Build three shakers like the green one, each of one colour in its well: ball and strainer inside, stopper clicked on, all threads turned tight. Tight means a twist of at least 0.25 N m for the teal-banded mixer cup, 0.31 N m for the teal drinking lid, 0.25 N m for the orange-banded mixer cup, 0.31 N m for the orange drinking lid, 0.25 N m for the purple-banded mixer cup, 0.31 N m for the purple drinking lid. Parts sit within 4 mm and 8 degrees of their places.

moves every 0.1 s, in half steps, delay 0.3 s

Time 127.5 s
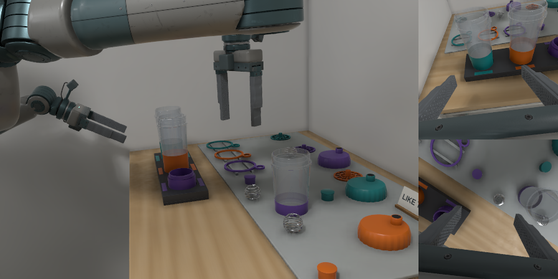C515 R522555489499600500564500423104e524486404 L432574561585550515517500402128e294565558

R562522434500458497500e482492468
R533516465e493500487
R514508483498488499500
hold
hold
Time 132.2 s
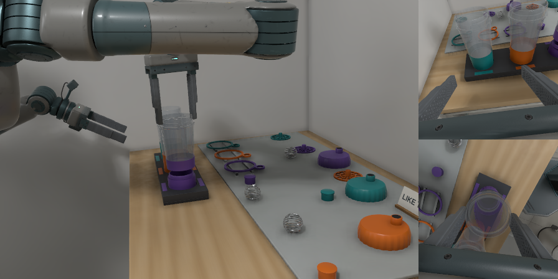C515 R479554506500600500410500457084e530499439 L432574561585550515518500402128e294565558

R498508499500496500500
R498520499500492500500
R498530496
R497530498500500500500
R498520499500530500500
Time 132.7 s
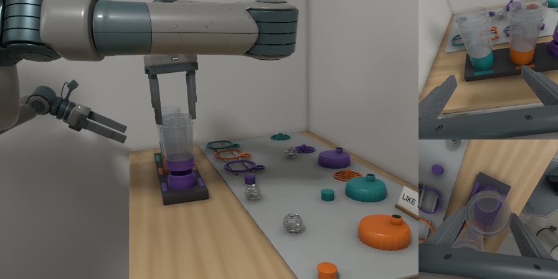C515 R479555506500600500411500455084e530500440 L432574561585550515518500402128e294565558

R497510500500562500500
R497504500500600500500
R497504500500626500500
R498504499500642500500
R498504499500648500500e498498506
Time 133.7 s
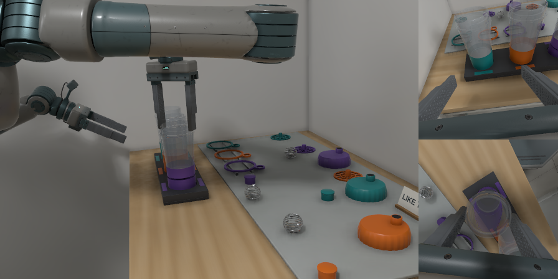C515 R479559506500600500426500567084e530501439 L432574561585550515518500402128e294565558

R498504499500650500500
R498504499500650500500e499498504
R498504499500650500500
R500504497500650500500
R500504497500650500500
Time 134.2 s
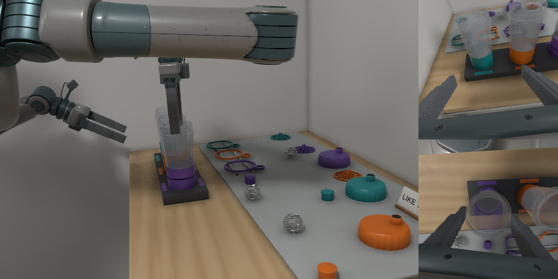C515 R479560506500600500524500597084e530502439 L432574561585550515518500402128e294565558

R498504499500650500500
R497504498500650500500
R497504498500650500500
R498504496500650500500
R498504496500652500500e500500500
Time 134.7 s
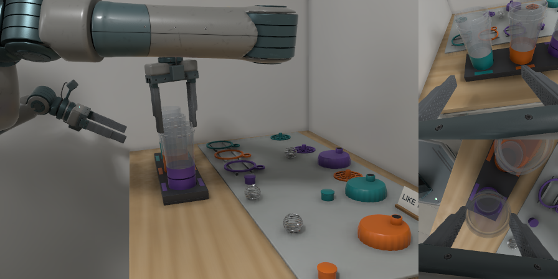C515 R479560506500600500593500536084e530502439 L432574561585550515518500402128e294565558

R497504498500652500500
R497504498500650500500
R495504496500650500500
R495504496502650501500
R495504496502648501500e498502499
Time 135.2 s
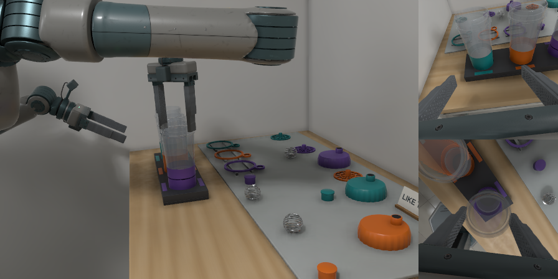C515 R479560506500600500568500426084e530502440 L432574561585550515518500402128e294565558

R496504499502632501500
R496504499500612500500
R496504499500574500500
hold
hold
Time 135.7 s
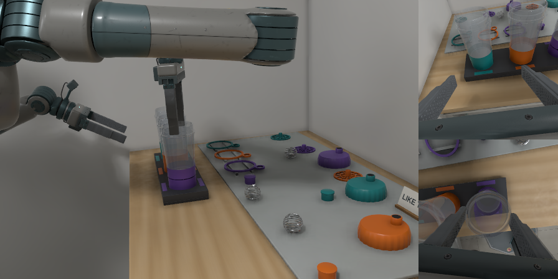C515 R479560506500600500480500402084e530502439 L432574561585550515517500402128e294565558

hold
hold
hold
R496500499502500501520
R496496499502496501500
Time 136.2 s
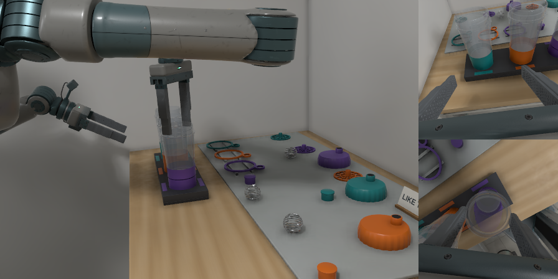C515 R479560506500600500450500413084e530503440 L432574561585550515518500402128e294565558

R497494500500472500500
R498492499500442500500
R497496498500408500500e500494503
R497498498500384500500
R498498499500370500500
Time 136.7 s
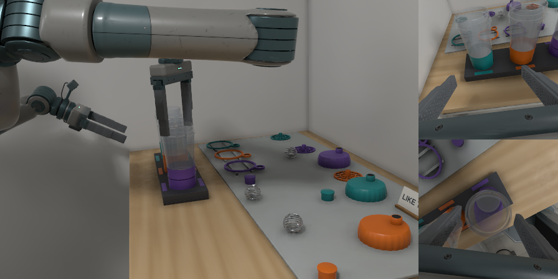C515 R479560506500600500454500411104e530503439 L432574561585550515518500402128e294565558

R498498499500364500500
R497498500500360500500
R496498499502360501500
R496498499502360501500
R497498498500360500500e500496503
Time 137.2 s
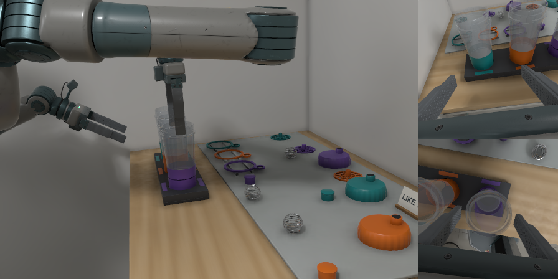C515 R479560506500600499540500408104e530502440 L432574561585550515518500402128e294565558

R498498499500360500500
R498498499500360500500
R498500499500360500500
R497500498500360500500
R497498498500360500500
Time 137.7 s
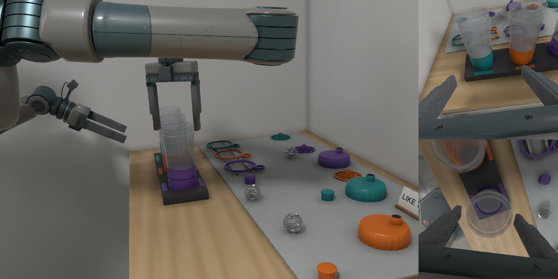C515 R479560506500600500597500476104e530502440 L432574561585550515518500402128e294565558

R497498498502360501500
R498498499502360501500e500496497
R498498499500360500500
R498498499500360500500
R497498500500360500500
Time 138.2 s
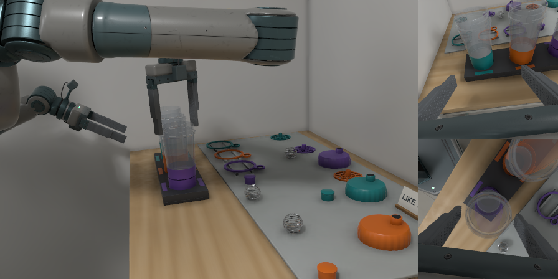C515 R479560506500600500572500569104e530502439 L432574561585550515518500402128e294565558

R496500499500360500500
R497500498500362500500e500498503
R497498498500376500500
R498498499500398500460
R497498500500434500460
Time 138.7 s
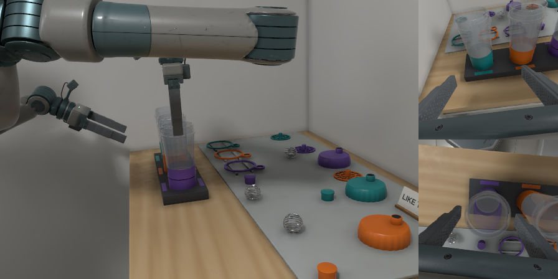C515 R479560506500600500469500595104e530502439 L432574561585550515518500402128e294565558

R498498499500466500460
hold
R497498498501498498460
R497498498501500498490
R497498498500506500490
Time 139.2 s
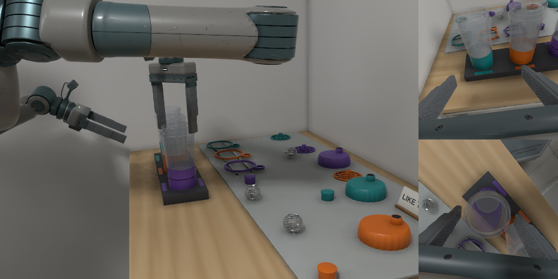C515 R479560506500600500424500565099e530502439 L432574561585550515518500402128e294565558

R498502499500530500490
R497504500500560500500
R497508500500596500500
R497510500498622499500
R498512499498640499500e500504503
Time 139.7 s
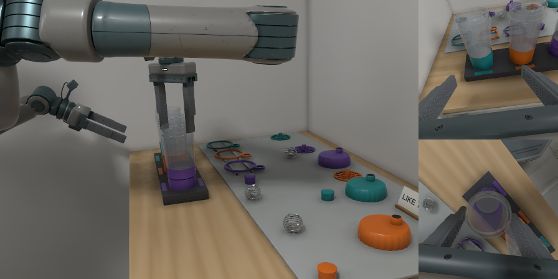C515 R479560506500600500426500567085e530502439 L432574561585550515518500402128e294565558

R498512499498646499500e502502501
R498512499500648500500
R498512499500648500500
R498512499500648500500
R497512500500648500500
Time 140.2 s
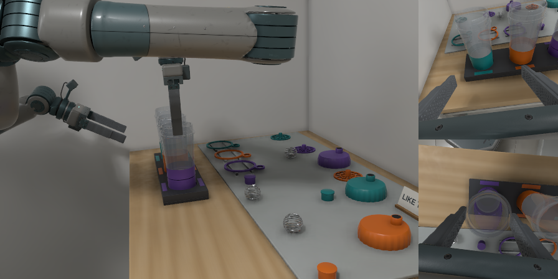C515 R479561506500600500500500600085e530502439 L432574561585550515517500402128e294565558

R497512500500648500500
R497512500499648502500
R497516500500648500500e500502503
R497520500500648500500
R498524499500650500500
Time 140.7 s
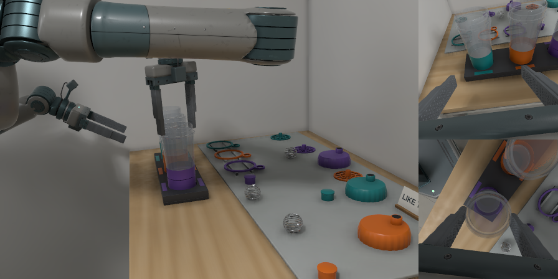C515 R479561506500600500587500549085e530502439 L432574561585550515518500402128e294565558

R498528499500650500500
R498530499500648500500
R498530499500648500500
R498528499500648500500
R498528499500646500500
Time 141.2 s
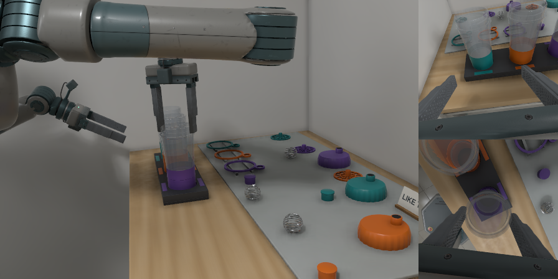C515 R479561506500600500585500447086e530503439 L432574561585550515517500402128e294565558

R498528499500632500500e501508496
R498528499500612500500e501506496
R498528499500574500500
R497528500500542500500
hold
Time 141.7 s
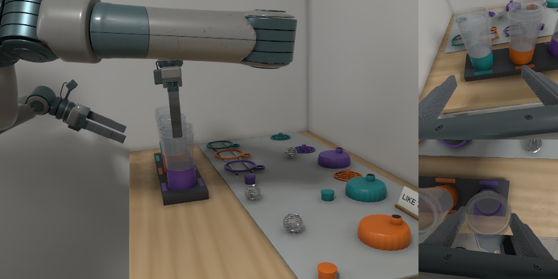C515 R479562506500600500499500400085e530504439 L432574561585550515517500402128e294565558

hold
hold
hold
hold
R500512500
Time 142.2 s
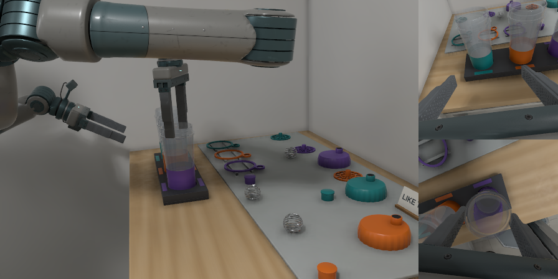C515 R479562506500600500469500405085e530503439 L432574561585550515518500402128e294565558

R499500502
R499498502
R499498502500502500519
R498498499
hold
hold
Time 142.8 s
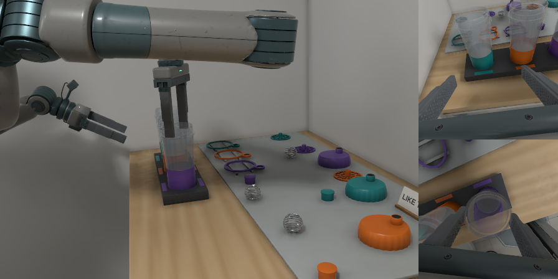C515 R479562507500600499467499406103e530503440 L433574561585550515518500402128e294565558

R497496498
R497482500
R501466498
R524452486
R552452472500502500460
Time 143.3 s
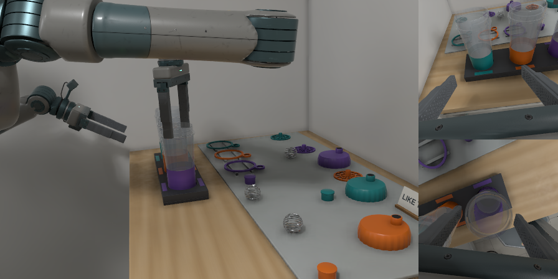C515 R479561506500600500467500406104e530503439 L432574561585550515518500402128e294565558

R586482455500502500460
R608518442500502500460
R620552436500502500487
R622570438
R619580441501502498500
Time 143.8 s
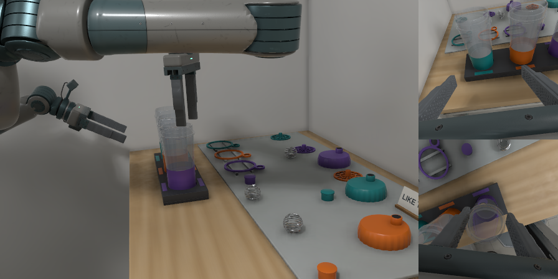C515 R488555502500600500466500406063e530498431 L432574561585550515517500402128e294565558

R615588443
R605594447501504498500
R591596452
R563584465
R537564478
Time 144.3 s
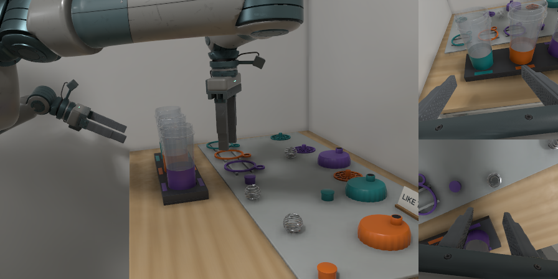C515 R513571489499600500465499406058e525488408 L432574561585550515518500402128e294565558

R516538489
R505516496500500497500
R500504497
hold
hold
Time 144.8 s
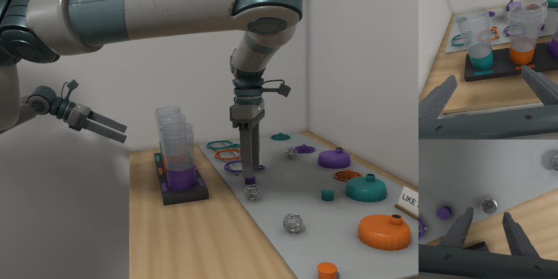C515 R524586483499600500464500407058e524486404 L432574561585550515518500402128e294565558

hold
R498522499
R498546499
R498566499
R498568499
R497550498
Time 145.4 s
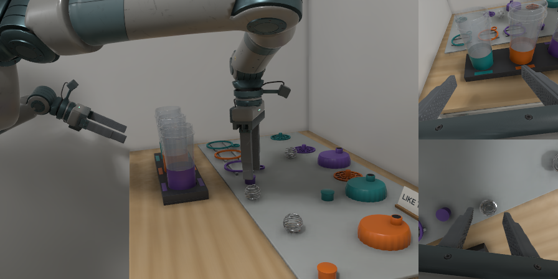C515 R525587483500600500464500407058e524487405 L432574561585550515517500402128e294565558

R496528499
hold
R498502499501500498476
hold
hold
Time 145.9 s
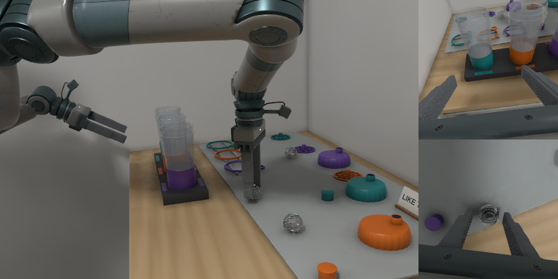C515 R525599483499600500464499407058e525491408 L433574561585550515518500402128e294565558

hold
R498496499
R496480502
R493460515
R484434551
R472418588
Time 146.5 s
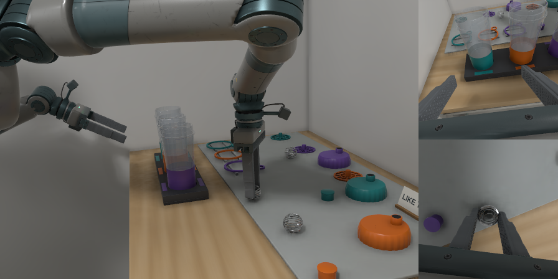C515 R525599483500600500464500407039e525491408 L432574561585550515518500402128e294565558

R461408619
R453406636e522554606
R445406639
R439406640
R430408638
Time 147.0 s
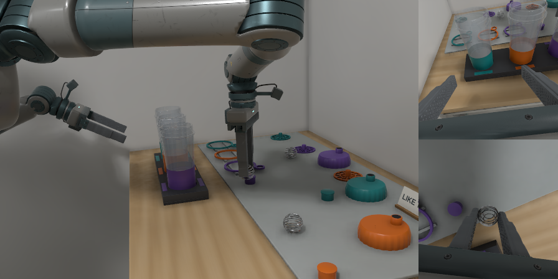C515 R521587495500600500464500407039e527494414 L432574561585550515518500402128e294565558

R424412636
R417414633
R411416631
R403420628
R396424624e461480665
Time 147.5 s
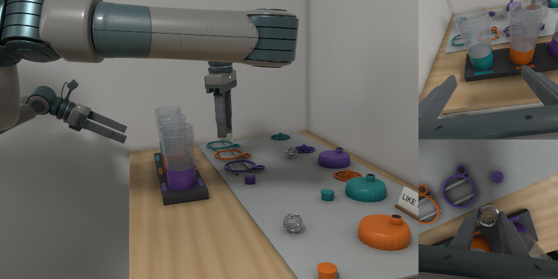C515 R509568525500600500464500407039e530504442 L432574561585550515518500402128e294565558

R388430621e455456655
R384436617e447440649
R377448612e438452642
R379466601e431454634
R403494576e445468597 Le500500503
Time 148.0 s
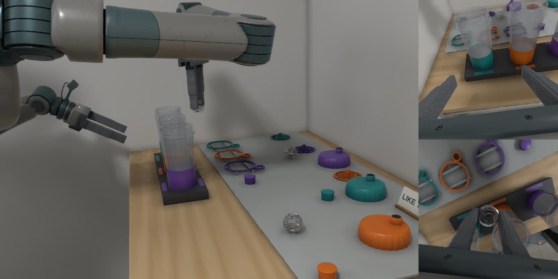C515 R490552552500600500464500407039e524503476 L432574561585550515518500402128e294565557

R435516548e462482562
R467518523 Le499494502
Re491506511
hold
hold
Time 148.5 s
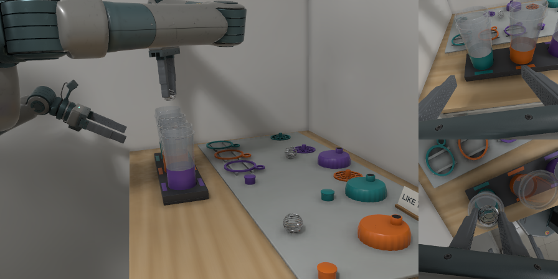C515 R469547572501600499464500407039e513494501 L432574561585550515518500402128e294566558

hold
R497498500
R497506500
R496522499
R497548498
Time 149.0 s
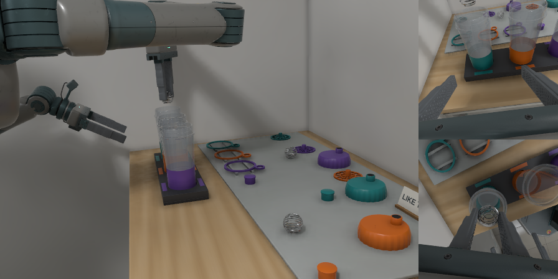C515 R467549573500600500464500407039e512494502 L432574561585550515518500402128e294564557

R497574498
R498584499
R498576499
R498554499
hold
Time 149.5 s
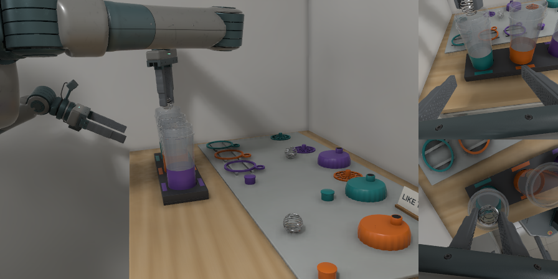C515 R467558573500600500464500407039e512500501 L432574561585550515518500402128e294564557

R498510499500500500510
R497500498500500500505
hold
hold
R498498499
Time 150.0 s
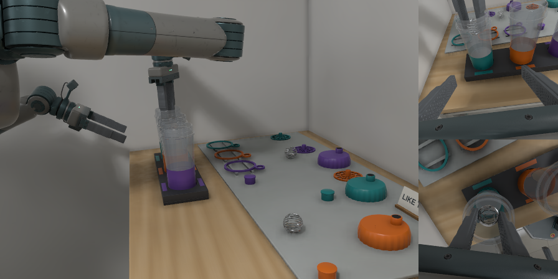C515 R467567573500600500464500407048e512504501 L432574561585550515518500402128e294564557

hold
R498488499
R498472499
R503442492
R512408484
R535404459
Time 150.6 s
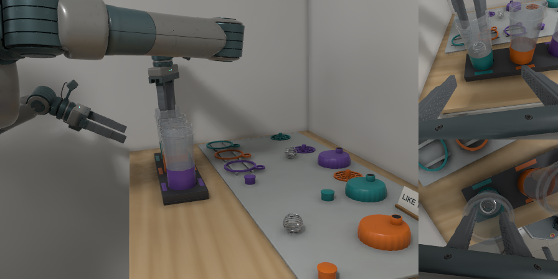C515 R467566573500600500464500407044e512503501 L432574561585550515518500402128e294564557

R565426426500498500500
R590462398
R603490380500498500500e566492366
R603508370500496500514e561498353
R600518368e552496348
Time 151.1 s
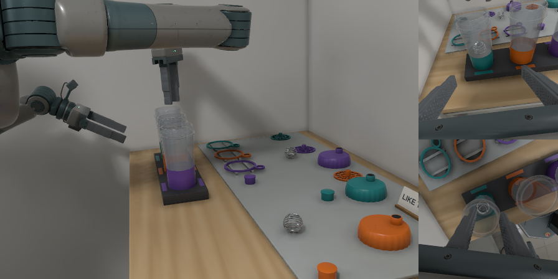C515 R476551563500600500464500407044e519496490 L432574561585550515517500402128e294564557

R596522367
R593526367497498500500
R590528365
R586532364497498500500
R582534361498498499500
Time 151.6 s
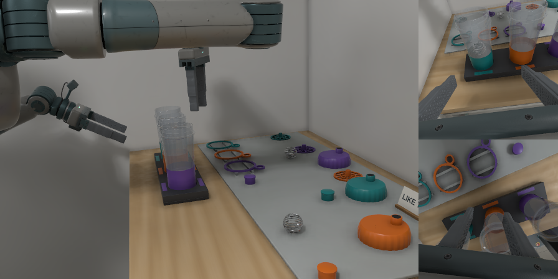C515 R497554536500600501466501406058e529495457 L432574561585550515517500402128e294565558

R579536359500496500500
R576536356
R572538356
R569538356498498499500
R566540354498498499500
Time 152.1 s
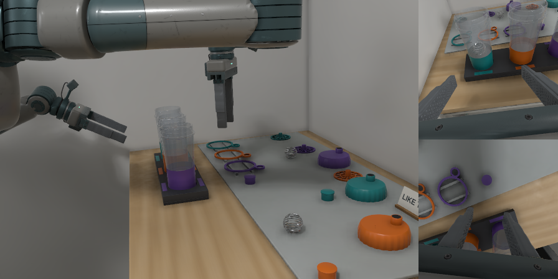C515 R513561510500600500468500405058e530494430 L432574561585550515517500402128e294565558

R561542353
R560544351500498500500e446468380
R555546351500496500500
R553546351
R547550352
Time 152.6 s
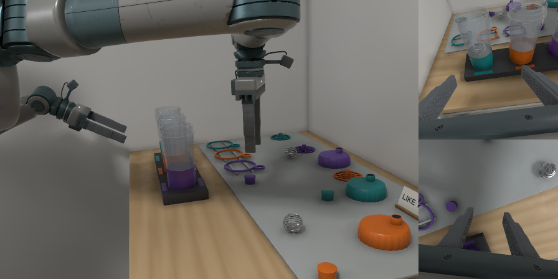C515 R529571477499600500469500405058e519486394 L432574561585550515517500402128e294565558

R543550356500498497500
R536546376
R524540407e468490460
R514528443
hold
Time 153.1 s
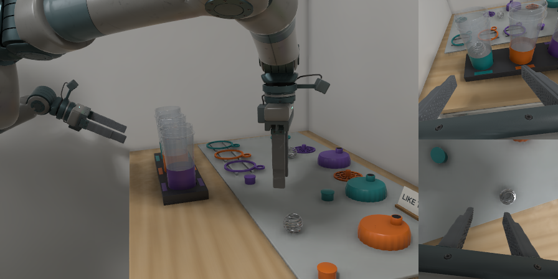C515 R539582447500600500471500404058e507479376 L432574561585550515517500402128e294565558

R501504488
hold
R497498498
hold
R496502499
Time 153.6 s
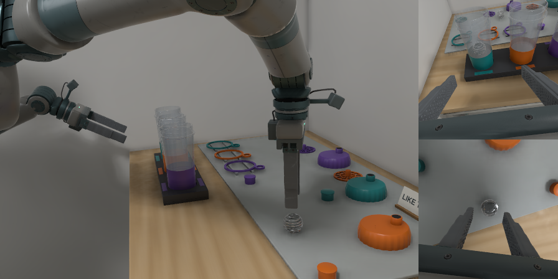C515 R541586440500600500471500404058e505479373 L432574561585550515518500402128e294565558

R497522498
R498546496
R498564496
R498566499
R498550499
R498528499500498500500
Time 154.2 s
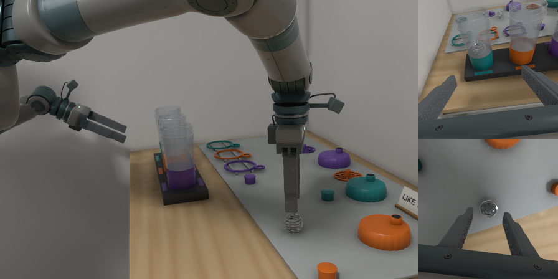C515 R540589439500600500471500404058e506480374 L432574561585550515518500402128e294565558

R497510498
R497502498500500500476
hold
hold
hold
